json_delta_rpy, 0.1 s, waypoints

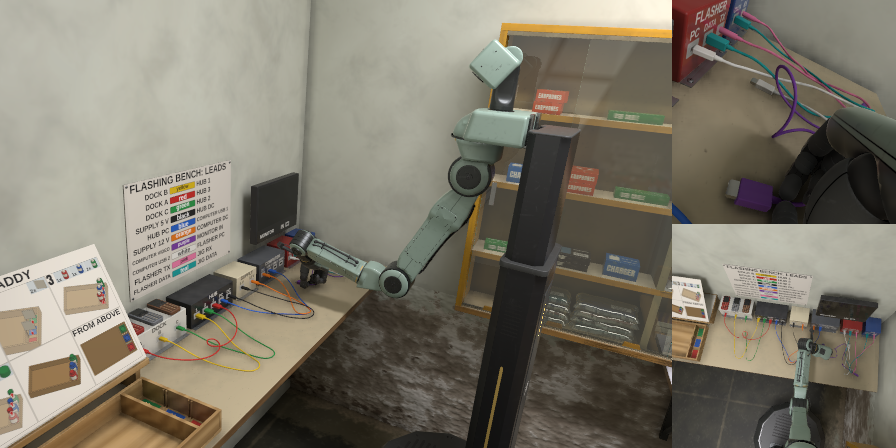R 633 -52 -3, 15 -1 -99, -7 -100 0, 0, tips 22 45 128, 25 67 131, 8 52 88, -14 49 78. Base. Camera -286 1391 817, 47 -83 -31, -85 -51 7

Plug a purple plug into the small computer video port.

{"arm": {"position": {"x": -0.1, "y": 0.0, "z": -0.9}, "rotation": {"roll": 0.2, "pitch": -0.4, "yaw": 0.0}, "grip": 0.07, "thumb": {"thumb_x": 0.0, "thumb_y": -8.0, "thumb_z": 0.6}, "index": {"index_x": -1.0, "index_y": 8.2, "index_z": 0.1}, "middle": {"middle_x": 0.0, "middle_y": 0.1, "middle_z": 0.9}, "ring": {"ring_x": 0.0, "ring_y": 0.0, "ring_z": 1.0}}}
